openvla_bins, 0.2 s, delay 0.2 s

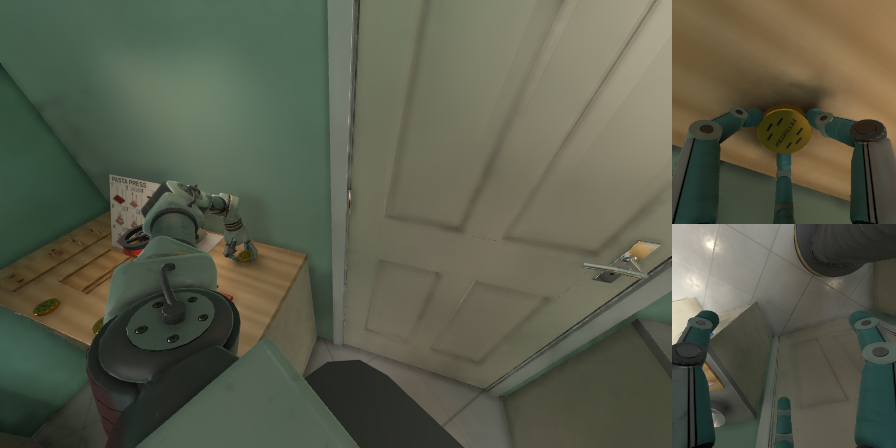R 468 318 246, 0 77 63, -42 -58 70, 142, tips 0 -82 147, 71 41 147, -71 41 147. L -364 124 899, 0 77 64, -78 40 -49, 53, tips 0 35 146, 30 -17 146, -29 -17 146. Base. Head 44 39. Camera 685, 0 -77 -64

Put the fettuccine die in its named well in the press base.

128 128 128 128 128 128 255 128 128 128 128 128 128 128 128 128 128 92 99 128 118 119 68 128 128 128 128 128 128 128 128 128 128 128 128 128 128
